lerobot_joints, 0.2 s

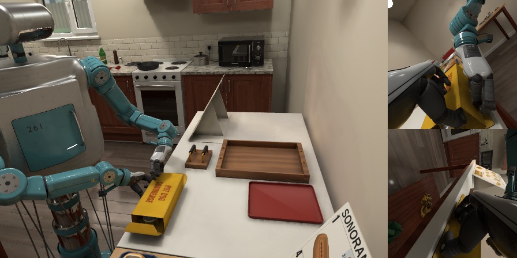R joints 44 -6 -91 72 40 -28 -51, 325 231 1, 53 33 -78, -52 86 1, 28, tips 14 18 106, 16 77 107, 6 44 75. L joints -20 30 13 111 88 -60 -69, 336 256 59, 25 -34 -91, -53 73 -42, 29, tips 16 -16 107, 16 -77 107, 6 -44 75. Torso joints 416. Base. Camera 1086 -250 670, -66 63 -41, 71 70 -7
{"right_j1.pos": 43.6, "right_j2.pos": -5.8, "right_j3.pos": -90.8, "right_j4.pos": 71.9, "right_j5.pos": 39.8, "right_j6.pos": -28.4, "right_j7.pos": -50.9, "right_grip.pos": 29, "right_thumb_x.pos": 14.3, "right_thumb_y.pos": 17.9, "right_thumb_z.pos": 106.3, "right_index_x.pos": 16.0, "right_index_y.pos": 77.5, "right_index_z.pos": 106.9, "right_middle_x.pos": 5.7, "right_middle_y.pos": 44.0, "right_middle_z.pos": 74.6, "left_j1.pos": -19.5, "left_j2.pos": 29.6, "left_j3.pos": 12.5, "left_j4.pos": 111.3, "left_j5.pos": 87.5, "left_j6.pos": -59.5, "left_j7.pos": -69.0, "left_grip.pos": 30, "left_thumb_x.pos": 16.4, "left_thumb_y.pos": -16.2, "left_thumb_z.pos": 107.0, "left_index_x.pos": 16.1, "left_index_y.pos": -76.7, "left_index_z.pos": 107.4, "left_middle_x.pos": 6.2, "left_middle_y.pos": -43.6, "left_middle_z.pos": 74.8, "t1.pos": 416.4, "forward.pos": 0.0, "left.pos": 0.0, "turn_left.pos": 0.0}

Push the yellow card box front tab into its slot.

{"right_j1.pos": 43.5, "right_j2.pos": -6.2, "right_j3.pos": -92.0, "right_j4.pos": 69.5, "right_j5.pos": 41.3, "right_j6.pos": -27.2, "right_j7.pos": -52.2, "right_grip.pos": 31, "right_thumb_x.pos": 17.7, "right_thumb_y.pos": 16.0, "right_thumb_z.pos": 107.1, "right_index_x.pos": 15.7, "right_index_y.pos": 76.6, "right_index_z.pos": 107.8, "right_middle_x.pos": 5.7, "right_middle_y.pos": 43.9, "right_middle_z.pos": 74.6, "left_j1.pos": -19.1, "left_j2.pos": 30.2, "left_j3.pos": 12.8, "left_j4.pos": 111.8, "left_j5.pos": 87.6, "left_j6.pos": -59.8, "left_j7.pos": -67.9, "left_grip.pos": 29, "left_thumb_x.pos": 15.6, "left_thumb_y.pos": -16.7, "left_thumb_z.pos": 106.7, "left_index_x.pos": 16.1, "left_index_y.pos": -76.9, "left_index_z.pos": 107.5, "left_middle_x.pos": 6.9, "left_middle_y.pos": -43.6, "left_middle_z.pos": 74.4, "t1.pos": 415.7, "forward.pos": 0.0, "left.pos": 0.0, "turn_left.pos": 0.0}
